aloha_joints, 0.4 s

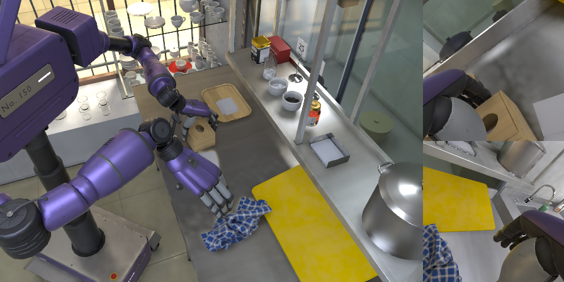R joints 93 13 -92 92 -124 82 -98, 812 38 368, 0 0 -100, 100 0 0, 168, tips 26 -18 216, 37 182 218, 7 183 219, -22 184 213, -49 181 180. L joints -3 59 -22 129 14 -95 94, 522 579 79, -1 0 -100, -62 -79 0, 156, tips 27 8 218, 37 -172 220, 7 -175 219, -22 -174 213, -48 -173 184. Torso joints 670. Camera 1171 -641 1476, -29 62 -73, 91 42 -1
[-0.048, 1.033, -0.385, 2.260, 0.236, -1.662, 1.634, 0.93, 0.027, 0.008, 0.218, 0.037, -0.172, 0.220, 0.007, -0.175, 0.219, -0.022, -0.174, 0.213, -0.048, -0.173, 0.184, 1.630, 0.232, -1.602, 1.608, -2.170, 1.435, -1.714, 1.00, 0.026, -0.018, 0.216, 0.037, 0.182, 0.218, 0.007, 0.183, 0.219, -0.022, 0.184, 0.213, -0.049, 0.181, 0.180, 0.670]

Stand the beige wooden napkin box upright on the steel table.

[-0.059, 1.023, -0.394, 2.246, 0.211, -1.643, 1.642, 0.91, 0.026, 0.008, 0.218, 0.037, -0.172, 0.219, 0.007, -0.172, 0.219, -0.022, -0.173, 0.213, -0.049, -0.174, 0.184, 1.630, 0.231, -1.602, 1.607, -2.169, 1.435, -1.715, 1.00, 0.026, -0.018, 0.216, 0.037, 0.182, 0.218, 0.007, 0.183, 0.219, -0.022, 0.184, 0.213, -0.049, 0.181, 0.180, 0.670]
